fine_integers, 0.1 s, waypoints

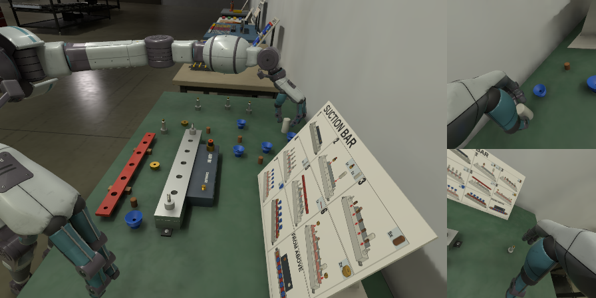R 810 -311 180, 0 0 -100, 100 -7 0, 119, tips 21 -14 152, 30 130 154, 6 130 155. L 1035 519 54, -1 0 -100, -100 9 1, 32, tips 21 -31 153, 34 -84 155, 9 -83 154. Base. Camera 1069 -444 497, -25 80 -54, 94 33 5
80991,-31102,18015,22925,21479,-71,11900,2132,-1357,15191,2994,12959,15360,575,13028,15451,103485,51866,5414,21209,-23116,-50,3204,2136,-3121,15314,3356,-8389,15459,889,-8342,15439,0,0,0

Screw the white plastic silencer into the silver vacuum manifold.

80948,-31121,18049,22901,21587,-46,11900,2125,-1353,15192,2996,12954,15362,572,13023,15453,103431,51786,5071,21143,-23201,-72,1651,2147,-3845,15319,3357,-7428,15463,888,-7388,15445,-21,5,-2
